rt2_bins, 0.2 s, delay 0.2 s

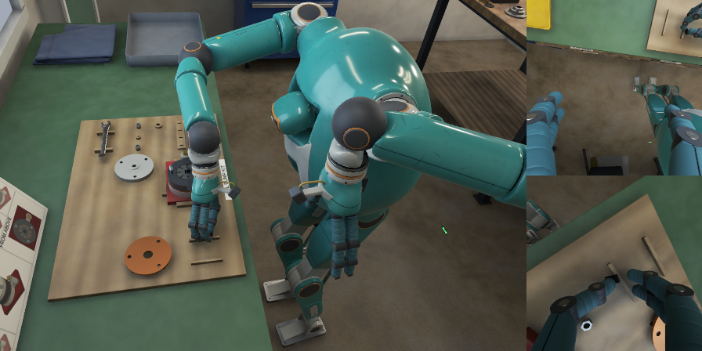R 397 166 34, 3 32 -95, 58 77 28, 18, tips 0 -7 144, 12 24 147, -12 31 147. L 233 399 265, 1 0 -100, 0 -100 0, 126, tips 0 75 145, 12 -74 147, -12 -74 147. Base. Camera 498 779 822, -25 -67 -69, -96 28 7

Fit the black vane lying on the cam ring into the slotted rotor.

0 128 126 127 128 128 128 217 128 128 129 128 128 128 128 128 128 128 128 128 128 128 128 0 128 128 128 128 128 128 128 128 128 128 128 128
